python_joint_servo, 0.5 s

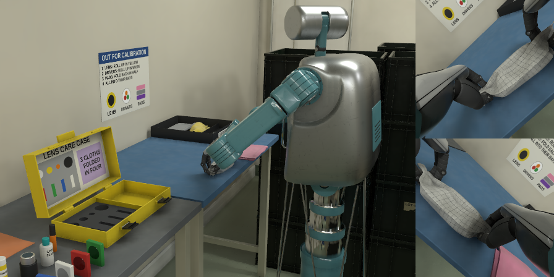R joints 41 40 -65 116 15 -69 62, 456 -126 837, 4 7 -100, 99 16 5, 1, tips 16 41 122, 20 58 125, 4 56 124. L joints 50 28 -79 112 10 -81 81, 446 56 836, 5 -7 -100, -100 2 -5, 1, tips 18 -41 123, 23 -58 125, 3 -57 124. Torso joints 326. Base. Camera -371 1689 1462, 44 -86 -26, -89 -46 1
right.servo_j([0.715, 0.702, -1.133, 2.022, 0.268, -1.202, 1.088])
right.gripper.move(0.001)
right.move_thumb(0.016, 0.041, 0.122)
right.move_index(0.020, 0.058, 0.125)
right.move_middle(0.004, 0.056, 0.124)
left.servo_j([0.874, 0.488, -1.372, 1.957, 0.173, -1.420, 1.407])
left.gripper.move(0.001)
left.move_thumb(0.018, -0.041, 0.123)
left.move_index(0.023, -0.058, 0.125)
left.move_middle(0.003, -0.057, 0.124)
torso.move(0.326)
base.move(0.000, 0.000, 0.000)

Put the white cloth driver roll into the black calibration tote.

right.servo_j([0.723, 0.705, -1.127, 2.036, 0.282, -1.219, 1.084])
right.gripper.move(0.000)
right.move_thumb(0.018, 0.063, 0.112)
right.move_index(0.020, 0.041, 0.118)
right.move_middle(0.005, 0.049, 0.121)
left.servo_j([0.882, 0.491, -1.363, 1.972, 0.187, -1.435, 1.400])
left.gripper.move(0.000)
left.move_thumb(0.019, -0.064, 0.112)
left.move_index(0.020, -0.040, 0.118)
left.move_middle(0.004, -0.049, 0.121)
